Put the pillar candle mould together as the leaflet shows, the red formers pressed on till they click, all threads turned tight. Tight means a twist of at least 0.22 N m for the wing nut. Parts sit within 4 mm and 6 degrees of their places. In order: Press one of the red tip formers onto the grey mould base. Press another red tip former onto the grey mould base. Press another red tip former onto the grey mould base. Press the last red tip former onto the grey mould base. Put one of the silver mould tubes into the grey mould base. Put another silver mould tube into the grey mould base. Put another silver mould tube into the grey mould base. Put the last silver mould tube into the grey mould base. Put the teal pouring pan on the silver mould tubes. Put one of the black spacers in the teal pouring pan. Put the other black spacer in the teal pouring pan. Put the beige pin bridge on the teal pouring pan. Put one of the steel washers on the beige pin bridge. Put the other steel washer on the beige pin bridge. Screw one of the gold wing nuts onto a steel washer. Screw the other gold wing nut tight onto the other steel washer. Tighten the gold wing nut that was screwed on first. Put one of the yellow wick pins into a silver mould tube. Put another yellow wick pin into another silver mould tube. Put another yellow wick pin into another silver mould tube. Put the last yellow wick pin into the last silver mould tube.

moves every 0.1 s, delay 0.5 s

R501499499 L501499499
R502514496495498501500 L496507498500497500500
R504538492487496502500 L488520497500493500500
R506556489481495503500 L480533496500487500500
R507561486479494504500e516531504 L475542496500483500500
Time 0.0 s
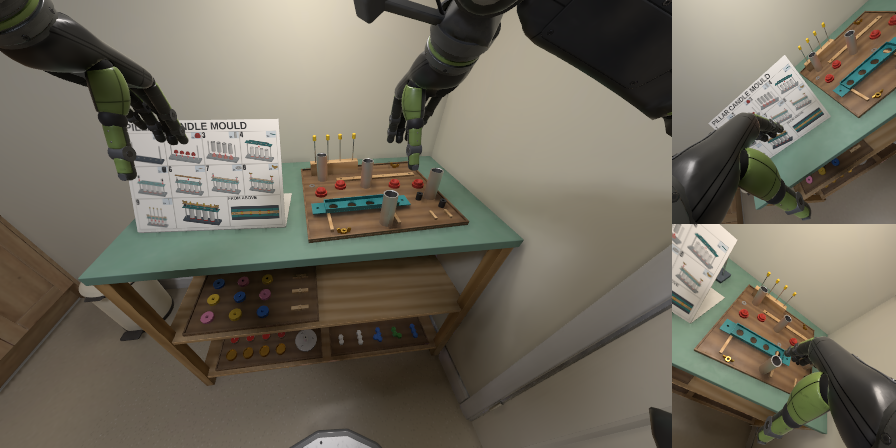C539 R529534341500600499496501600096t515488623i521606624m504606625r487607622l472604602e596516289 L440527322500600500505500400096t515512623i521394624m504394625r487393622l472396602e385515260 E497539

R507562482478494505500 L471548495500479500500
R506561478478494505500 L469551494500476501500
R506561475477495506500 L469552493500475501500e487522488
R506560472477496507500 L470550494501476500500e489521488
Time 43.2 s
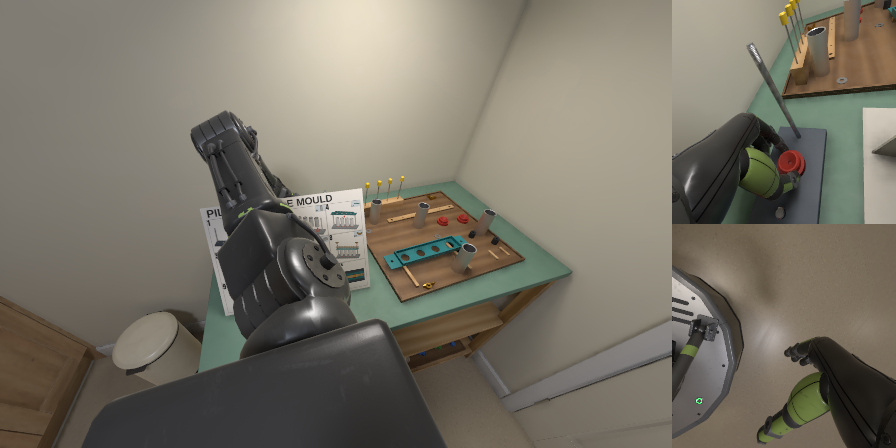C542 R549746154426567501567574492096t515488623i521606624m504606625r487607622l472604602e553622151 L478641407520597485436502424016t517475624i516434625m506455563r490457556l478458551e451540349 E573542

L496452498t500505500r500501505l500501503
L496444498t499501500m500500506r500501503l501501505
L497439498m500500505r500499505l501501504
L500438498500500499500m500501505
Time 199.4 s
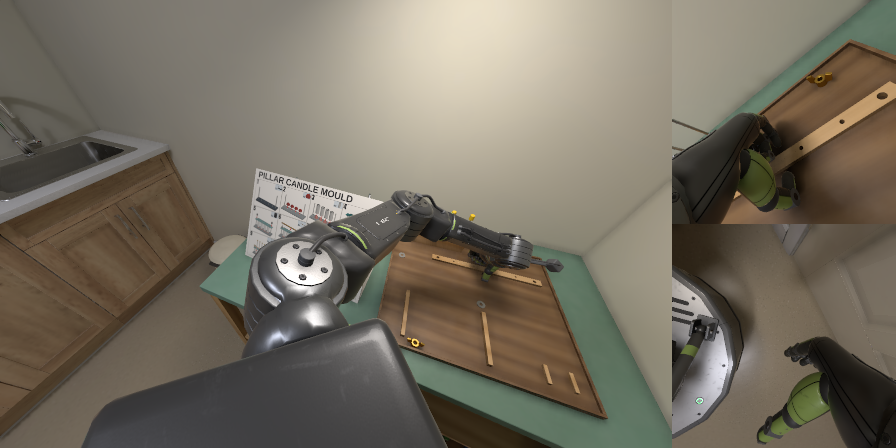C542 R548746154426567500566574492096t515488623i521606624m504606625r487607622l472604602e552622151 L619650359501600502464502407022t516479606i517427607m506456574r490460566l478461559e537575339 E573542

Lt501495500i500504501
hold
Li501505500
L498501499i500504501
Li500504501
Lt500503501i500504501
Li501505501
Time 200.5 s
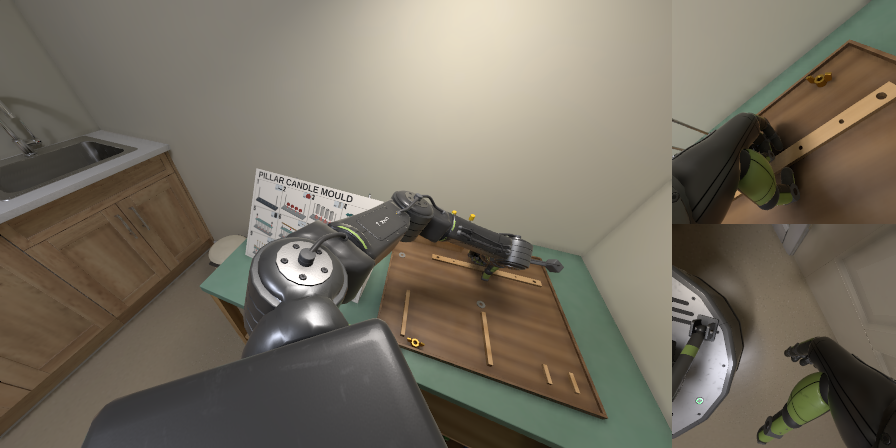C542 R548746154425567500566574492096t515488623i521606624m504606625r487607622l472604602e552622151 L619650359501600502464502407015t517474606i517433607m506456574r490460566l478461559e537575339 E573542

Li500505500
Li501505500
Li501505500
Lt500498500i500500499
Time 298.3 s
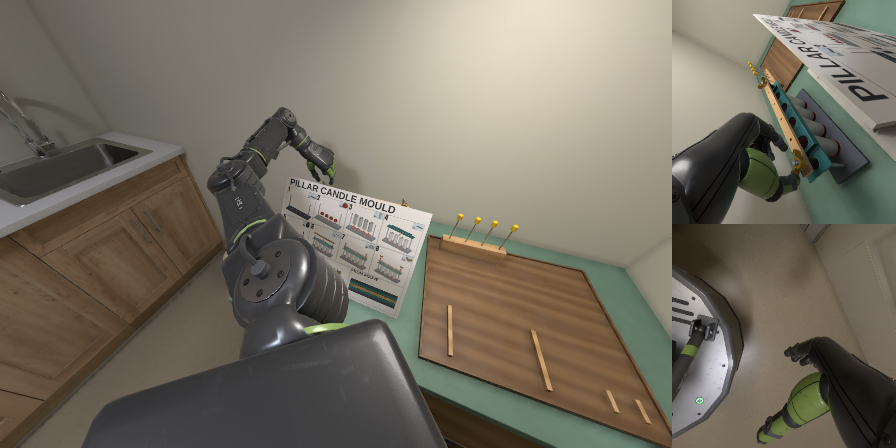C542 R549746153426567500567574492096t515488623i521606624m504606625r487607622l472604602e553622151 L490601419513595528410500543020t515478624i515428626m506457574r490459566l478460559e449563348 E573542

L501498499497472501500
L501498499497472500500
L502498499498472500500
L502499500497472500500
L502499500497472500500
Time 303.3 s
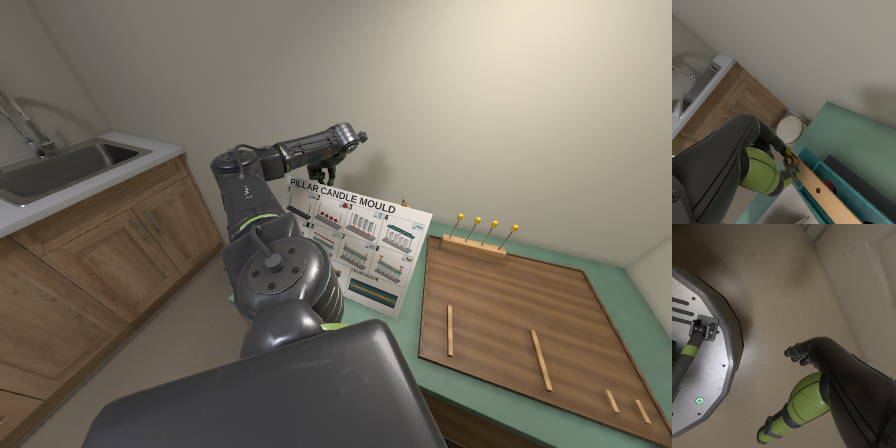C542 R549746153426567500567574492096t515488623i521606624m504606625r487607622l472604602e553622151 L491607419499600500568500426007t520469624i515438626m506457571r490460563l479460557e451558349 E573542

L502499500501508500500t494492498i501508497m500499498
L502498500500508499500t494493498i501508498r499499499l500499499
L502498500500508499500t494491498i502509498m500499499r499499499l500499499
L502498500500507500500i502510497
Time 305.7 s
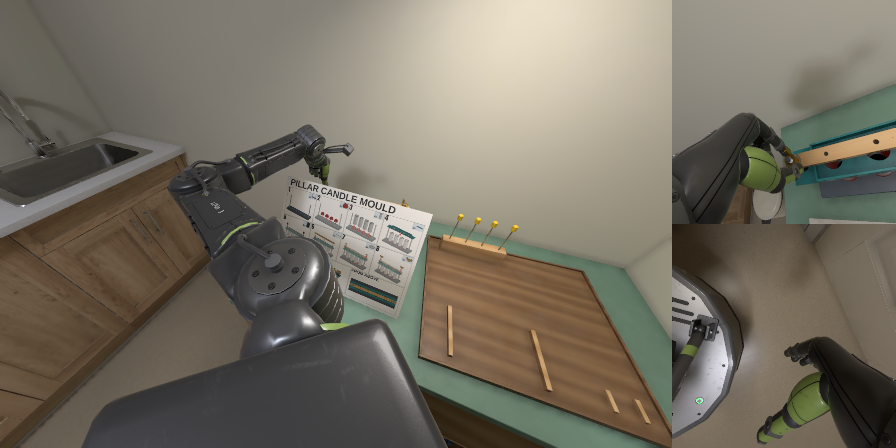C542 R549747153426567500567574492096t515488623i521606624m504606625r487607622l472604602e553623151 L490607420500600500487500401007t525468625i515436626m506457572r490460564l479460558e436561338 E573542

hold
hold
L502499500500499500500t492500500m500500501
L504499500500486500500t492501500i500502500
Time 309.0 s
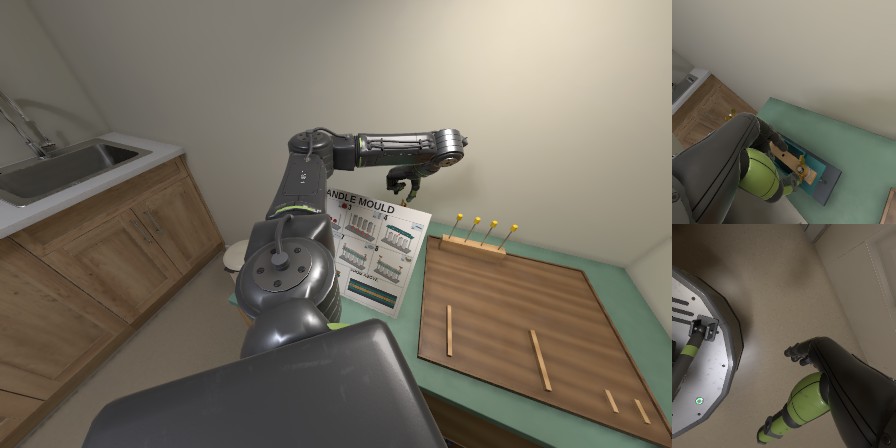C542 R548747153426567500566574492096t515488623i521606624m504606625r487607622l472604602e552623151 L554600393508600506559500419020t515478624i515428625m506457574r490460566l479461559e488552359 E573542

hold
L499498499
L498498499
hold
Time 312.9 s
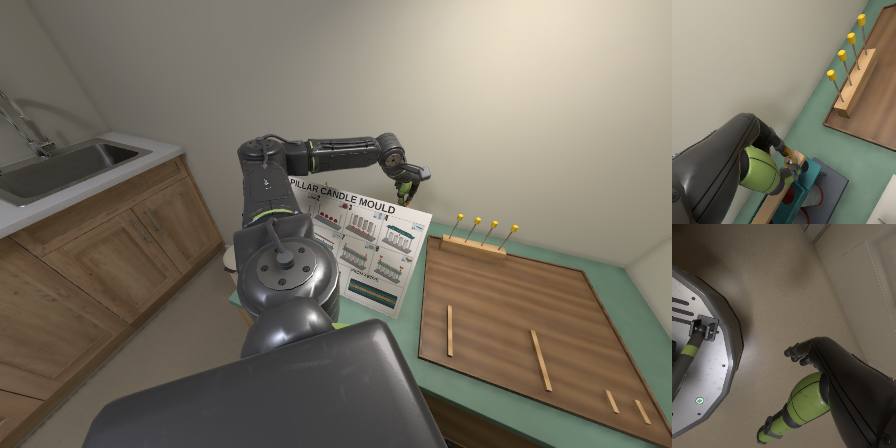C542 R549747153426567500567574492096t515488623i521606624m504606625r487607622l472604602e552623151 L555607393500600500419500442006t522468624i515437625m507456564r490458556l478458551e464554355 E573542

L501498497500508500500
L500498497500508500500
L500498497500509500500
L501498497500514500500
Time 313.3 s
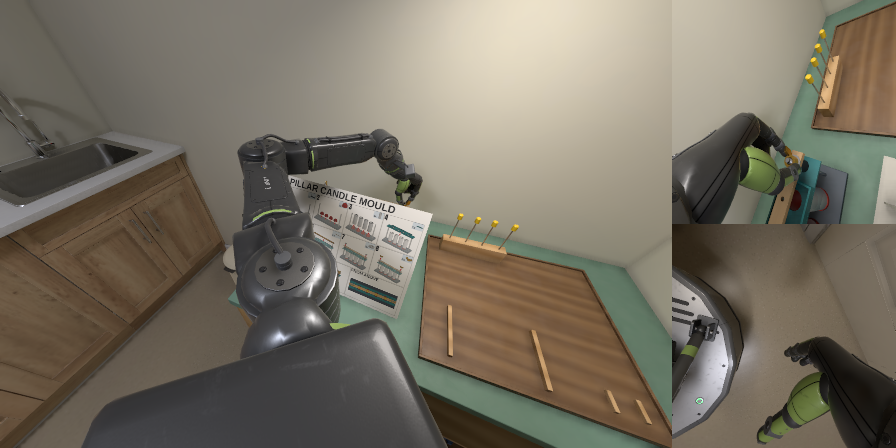C542 R549746153426567500567574492096t515488623i521606624m504606625r487607622l472604602e553622150 L555606393500600500407500464006t522467624i515437625m507456564r490458556l478458551e464554355 E573542

L501498497499518500500
L501498497499515500500
L500498496500511500500
L500498496500509501500
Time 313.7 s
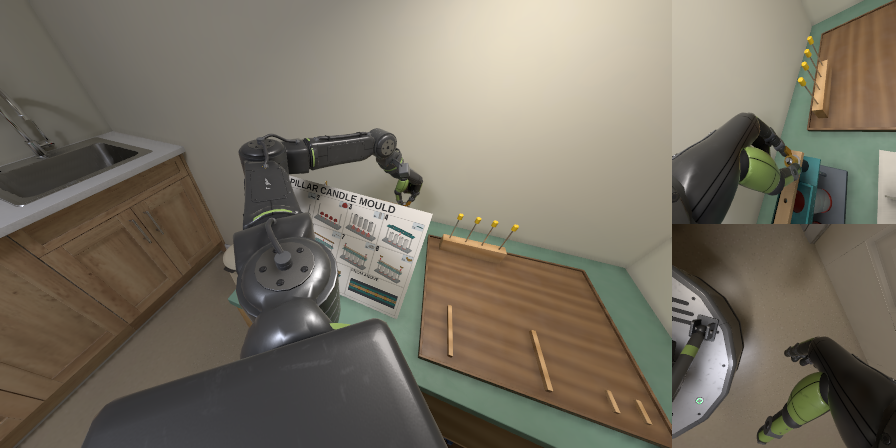C542 R549746153426567500567574492096t515488623i521606624m504606625r487607622l472604602e553622150 L555606393500600501404500473006t522467624i515437625m507456564r490458556l478458551e464554355 E573542

L500498496500508501500
L500498496500508500500
L500498496500508500500
L500498496500508501500
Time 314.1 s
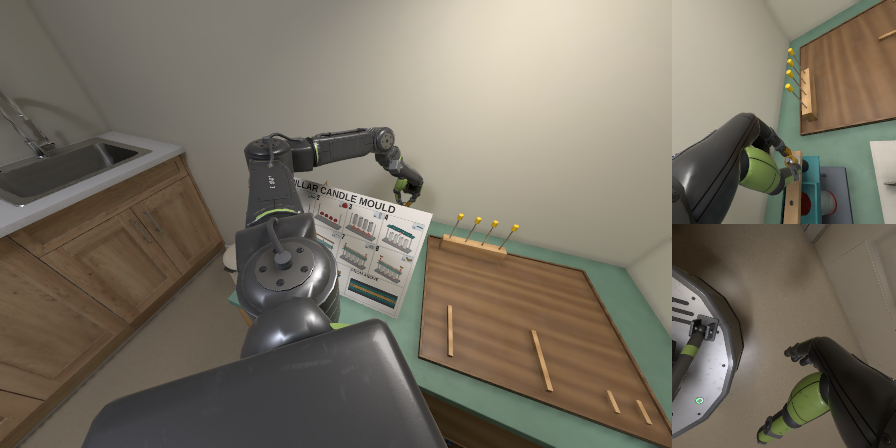C542 R549746153426567500567574492096t515488623i521606624m504606625r487607622l472604602e553622150 L555606393501600500400501493006t523467624i515437625m507456564r490458556l478458551e467554355 E573542

L500498496500508501500
L500498496499508500500
L500498496499508500500
L500498496500508501500
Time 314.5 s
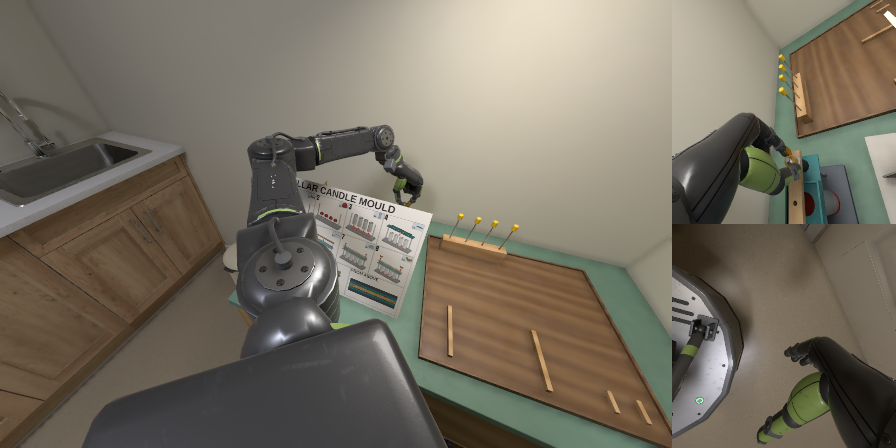C542 R549746153426567500566574492096t515488623i521606624m504606625r487607622l472604602e553622150 L555606393501600501400501503006t523467624i515437625m507456564r490458556l478458551e468554356 E573542

L500498496500509501500
L500498496500514500500
L500498496500518500500
L500498496500516501500e516497503
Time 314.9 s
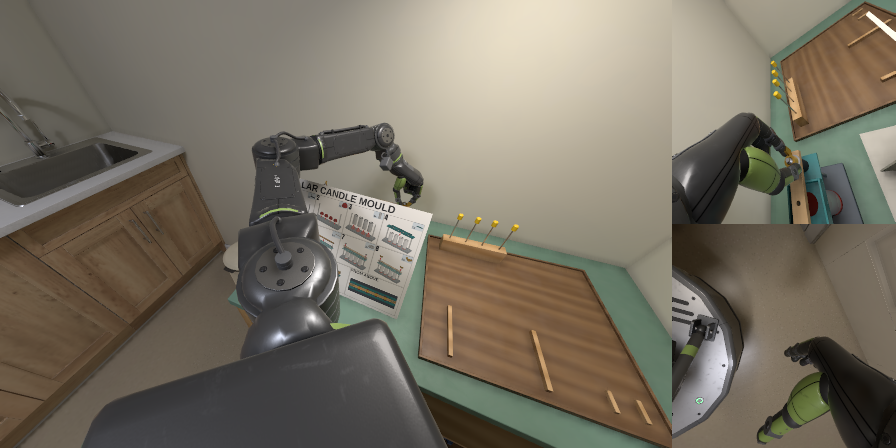C542 R549746153426567500566574492096t515488623i521606624m504606625r487607622l472604602e553622150 L556606393501600500401501513006t523467624i515437625m507456564r490458556l478458551e470554356 E573542

L499498496499512501500e512497502
L499498496499509501500e510498502
L499498496500508501500e509499501
Re502500498 L499498496500508500500e509498501
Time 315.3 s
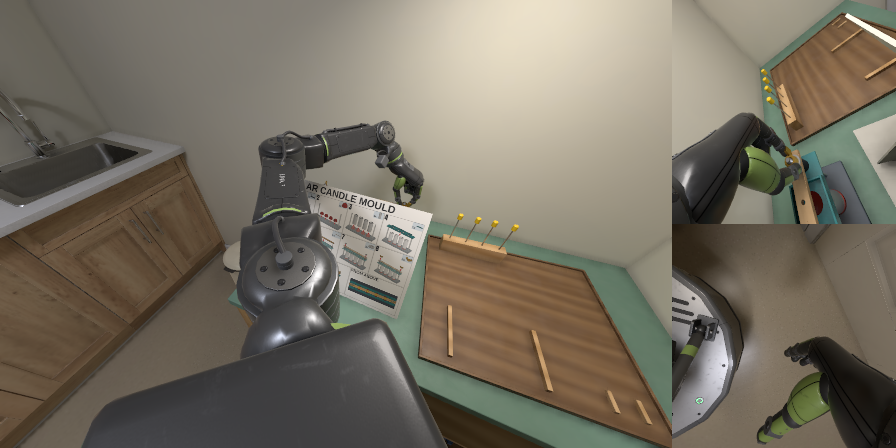C542 R549746153426567500566574492096t515488623i521606624m504606625r487607622l472604602e553622150 L556606393501600501404501528006t523467624i515437625m507456564r490458556l478458551e473554357 E573542

L499498496500510500500
L498498495503514498500
L498498495507519496500
L498498495508522495500
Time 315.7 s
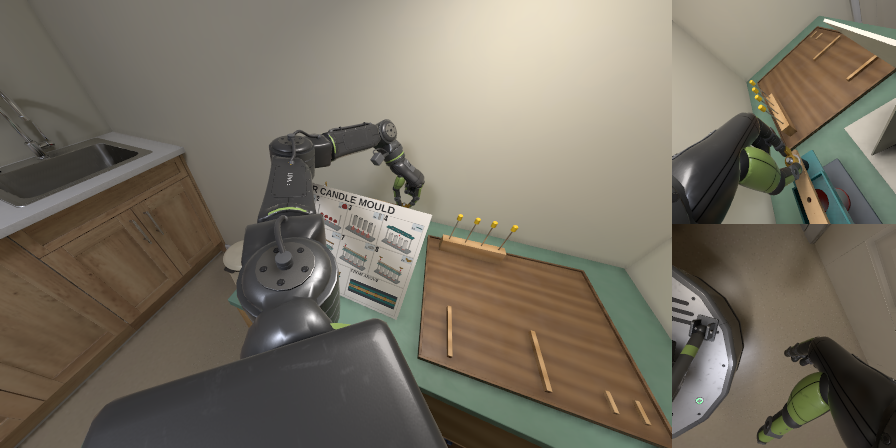C542 R548747153426567500566574492096t515488623i521606624m504606625r487607622l472604602e552623151 L556607393500600500409500542006t524468624i515437625m507456564r490458556l478458551e478553358 E573542

L497499495508522494500
L497499495507522493500
L496499496506521493500
L497499496504514496500
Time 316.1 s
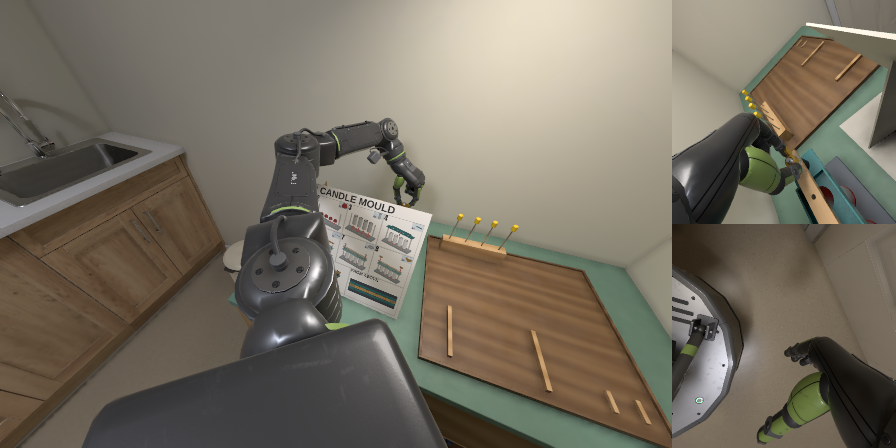C542 R548746153425567500566574492096t515488623i521606624m504606625r487607622l472604602e552623150 L556607393503600504417501555006t524467624i515437625m507456564r490458556l478458551e480553358 E573542

hold
hold
L497499495494487507500t494492498i501509497m500499499r500499500
L496499494489473513500t493496499i501505498m500500502r500500502l500501501
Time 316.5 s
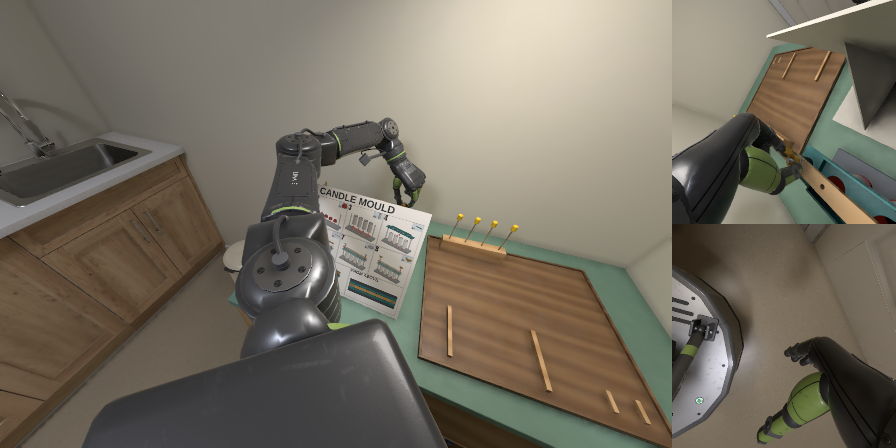C542 R548747153426567500566574492096t515488623i521606624m504606625r487607622l472604602e552623151 L556607393516598512437500577006t525468624i515438625m507456563r490458556l478458551e481553358 E573542

L496495495490474512500t492503500i500496500m500503504r500501504l501502503
L497489496493482508500t494508500i500491500m500501509r500501506l501502507
L497484496496490504500t496509500i500491500m500500508r500501504
L497484498i500493500
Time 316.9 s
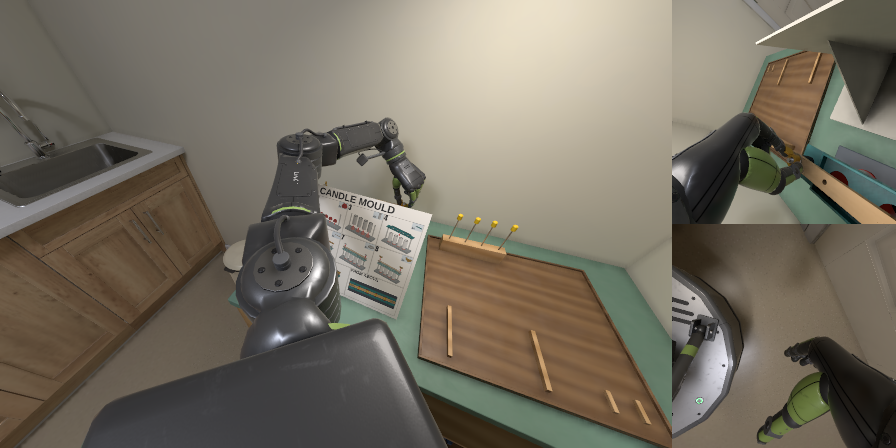C542 R548747153426567500566574492096t515488623i521606624m504606625r487607622l472604602e552623151 L556607393518598513441500580006t525468624i515438625m507456563r490458556l478458551e482553358 E573542

L498491499i499498500r500500502l500500502
L500496500m499500502r500500502
Lr500500502
Lm500500501r500500502
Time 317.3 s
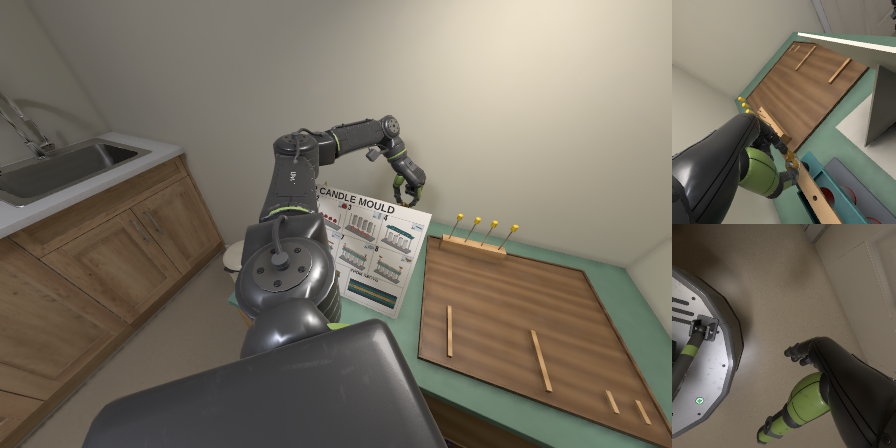C542 R548747153426567500566574492096t515488623i521606624m504606625r487607622l472604602e552623151 L555604391502600503417500556014t516473624i515432625m507457570r490459562l479461556e480553358 E573542

hold
Lt500503501i501496502m500500504
Lt500514502i501486502m499495522
Lt500525501i503476501m498472544r500501500
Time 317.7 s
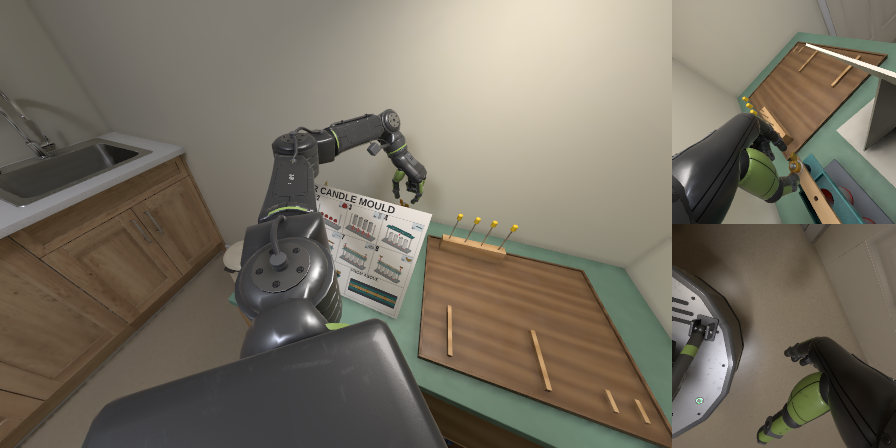C542 R548747153426567500566574492096t515488623i521606624m504606625r487607622l472604602e552623151 L555601392501600502417499555021t515478624i515428625m506457574r490459564l478461559e480552359 E573542

Lt500528499i506475499m498452544
Lt500520497i506483498m501445525
Li506491498m502467506
Lm502482500
Lm501493499
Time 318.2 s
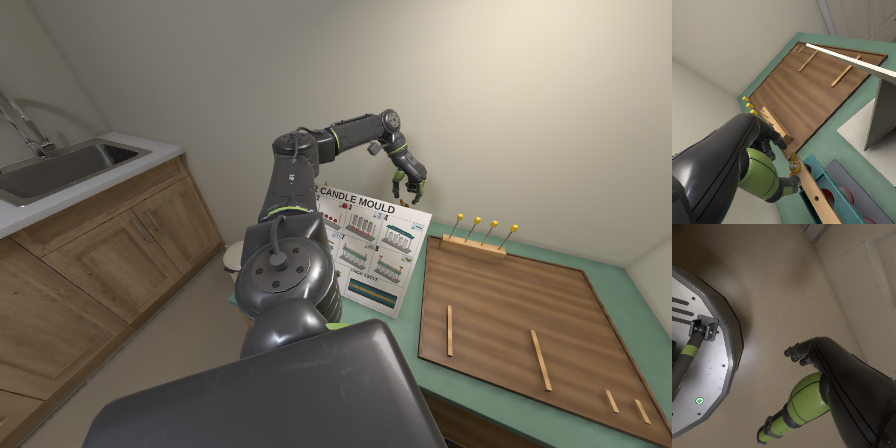C542 R548747153426567500566574492096t515488623i521606624m504606625r487607622l472604602e552623151 L555601392501600502417499555028t515483625i515422627m506457582r490459566l479461559e480552359 E573542

L501498498500499500500t500494501i500506501m500507500
L512494496499491500500t500489501i500512500m500511499
L525490493499483499500t500486501i500510500m500512500
L532489491499478499500t500488500i500506498m500512500
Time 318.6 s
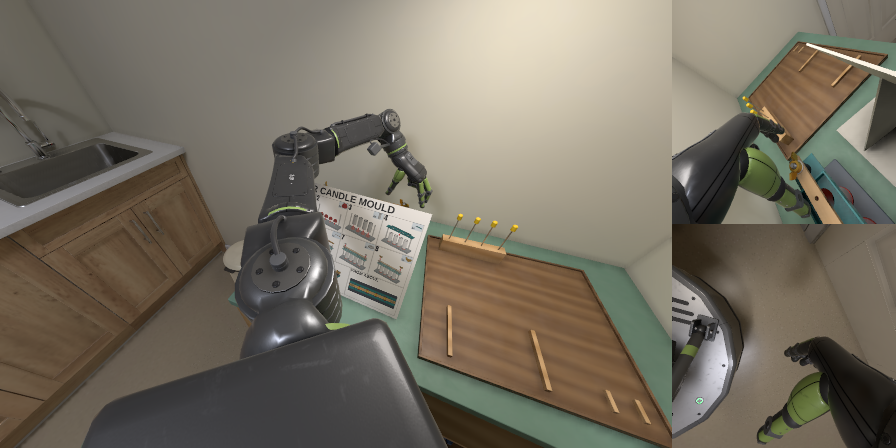C542 R548747153426567500566574492096t515488623i521606624m504606625r487607622l472604602e552623151 L555601392501600502417499555096t515511624i522396625m505401626r490460566l479461559e480552359 E573542

L532491491499475499500t500489500i500509499m500512500
L531493492500474499500t500488500i500512500m500512500
L530495492500473499500t500488500i500513500m500512500
L530497492499473499500t500490500i500512500m500511500e508496500
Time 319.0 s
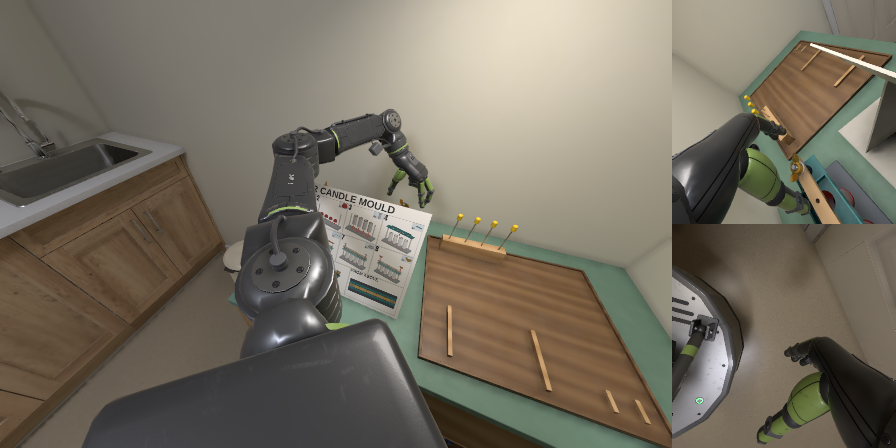C542 R548747153426567500567574492096t515488623i521606624m504606625r487607622l472604602e552623151 L557600391501600502414500551088t515505624i523403627m506403625r490460566l479461559e480552358 E573542

L530500492499473499500t500492500i500505500m500505500e512493500
L531502492500473498500t500498500i500505500m500503500
L530505492501474498500t500497500
L531508492501475498500m500502500
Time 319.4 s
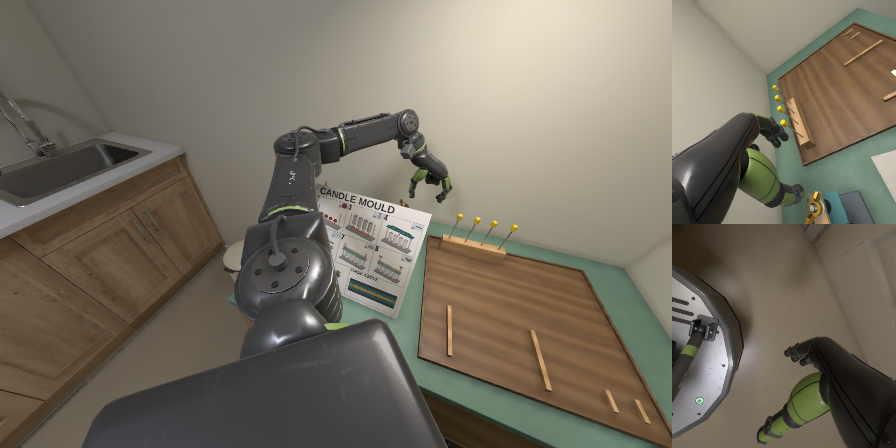C542 R548747153426567500566574492096t515488623i521606624m504606625r487607622l472604602e552623151 L570597388502600501402501518059t515490625i523416625m506417625r490460566l479461559e481552359 E573542

L530511492500476498500t500500499i501500500m501500500
L523515493500482499500t500499500m500501500
L513516496500490499500
L505509498500496499500
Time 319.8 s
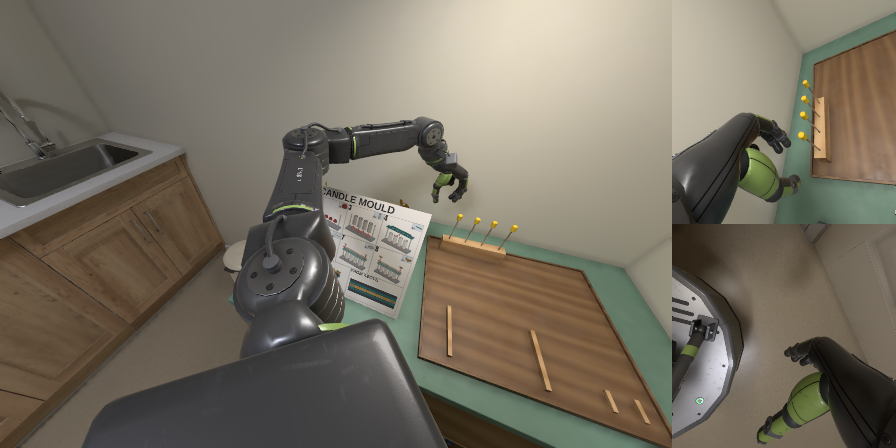C542 R548747153426567500566574492096t515488623i521606624m504606625r487607622l472604602e552623151 L584597386503600501402503479038t515480625i523426625m506427625r490460566l479461559e486550359 E573542

L500502499i499500500
Lm500499500
hold
L500499499t500494500i500505500m500505500
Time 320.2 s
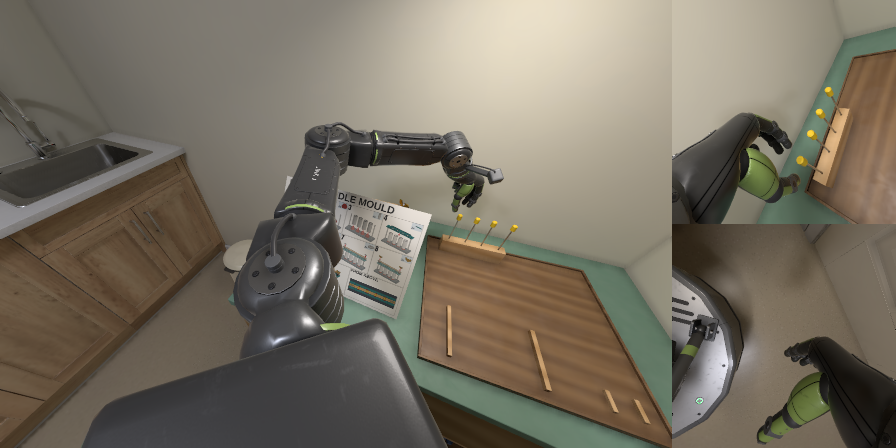C542 R548747153425567500566574492096t515488623i521606624m504606625r487607622l472604602e551623151 L596603383505600503414505449036t515479624i524428625m507428625r490460566l479461559e497549359 E573542

L499504501501499500500m500505500
L499509502t500495500i500505500m500505500
L499512502t500495500i500505500m500505500
L499512501t500495500i500505500m500505500
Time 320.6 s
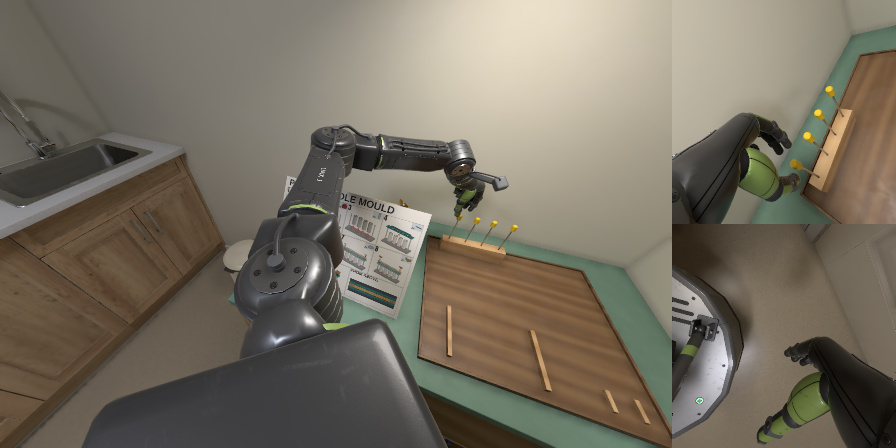C542 R548747153426567500567574492096t515488623i521606624m504606625r487607622l472604602e552623151 L598605382506600503416506446034t515478625i524428625m506429625r490460566l479461559e499549358 E573542

L499510499t500495500i500505500m500505500
L499506499t500495500i500505500m500505500
L499502499t500495500i500505500m500505500
Lt500495500i500505500m500505500
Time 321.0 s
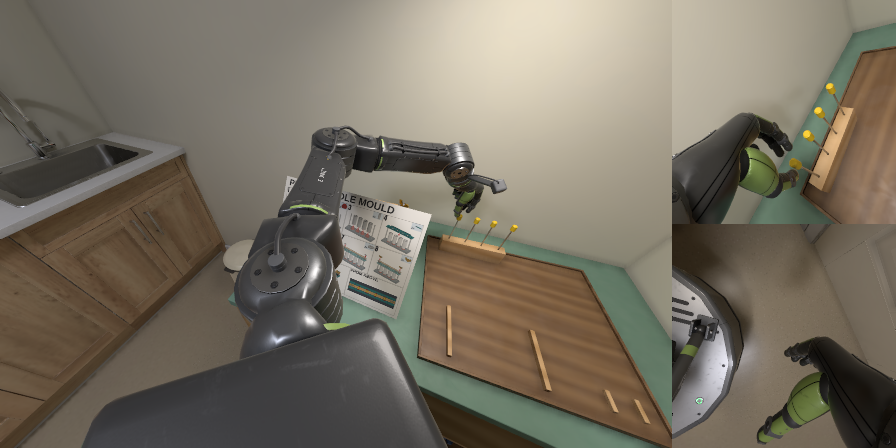C542 R548747153426567500566574492096t515488623i521606624m504606625r487607622l472604602e552623151 L598608383505600504416506445024t515472625i524433625m506433625r490460566l479461559e499550359 E573542

Lt500500499i500501500m500505500
Lt500500499m500505500
Lm500505500
Lt501493499i499505499m500501499
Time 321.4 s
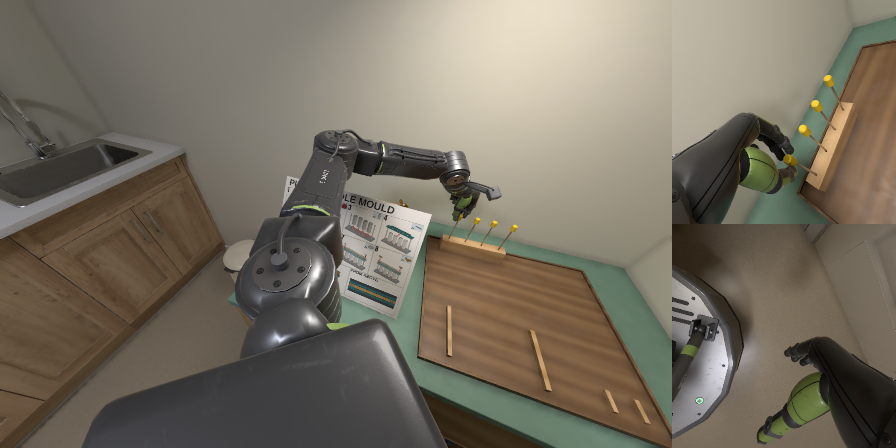C542 R548747153426567500566574492096t515488623i521606624m504606625r487607622l472604602e552623151 L597612384505600504416506445012t515466625i524439625m506440625r490460566l479461559e500551358 E573542

Lt501487497i499507498m500502498r500500498l500500498
Lt501486496i499508497m500502497r500500497l501500497
L499495498i499509497m500503498r500500497
L500490498t503489496i498510497r500500497l501499497e501493499
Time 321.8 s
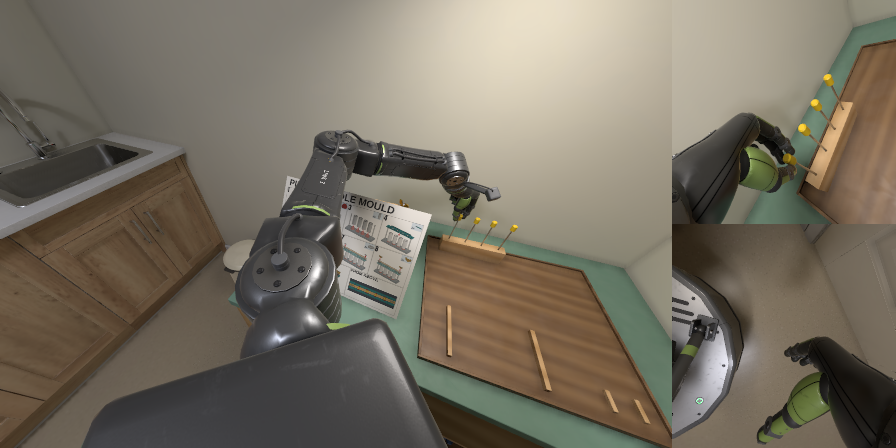C542 R548747153426567500566574492096t515488623i521606624m504606625r487607622l472604602e552623151 L597613384505600504416507445008t515466624i524440626m506446625r490460566l479461559e500551359 E573542

L500482499r500500497e500492500
L499476499i497511497m500501500l500500498
L498471498500500501500i497511496r500499497l500500498
L499468499
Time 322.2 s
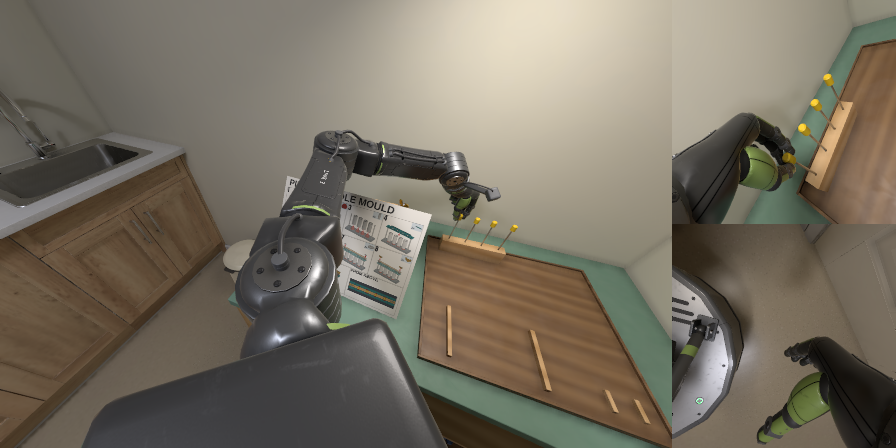C542 R548747153426567500566574492096t515488623i521606624m504606625r487607622l472604602e552623151 L597613384505600504416506445003t514462624i524441626m506449624r490460564l479461558e500552358 E573542

L499478499t504489497r500499497l500499498
L499491499
hold
Lt504488496m500499500r500499499l500499499
